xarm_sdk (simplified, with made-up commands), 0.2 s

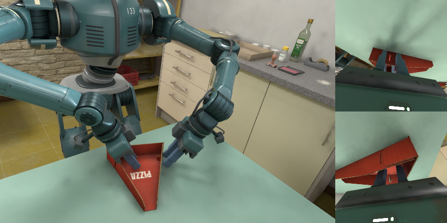R 449 -68 17, 9 51 -86, -98 18 0, 26. L 494 16 29, -26 -42 -87, 84 -54 1, 26. Base. Camera 880 -305 466, -69 53 -49, 54 83 13
right.set_servo_cartesian([449.5, -67.5, 16.9, -179.9, 31.2, -100.1])
right.set_gripper_position(200)
left.set_servo_cartesian([493.5, 16.4, 29.0, 179.6, 29.5, 57.0])
left.set_gripper_position(200)
base.move(0.0, 0.0, 0.0)

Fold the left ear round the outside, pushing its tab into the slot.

right.set_servo_cartesian([449.2, -68.5, 4.1, -180.1, 30.5, -100.2])
right.set_gripper_position(201)
left.set_servo_cartesian([496.3, 19.5, 28.0, 179.7, 30.1, 56.9])
left.set_gripper_position(201)
base.move(-0.1, -0.1, 0.0)
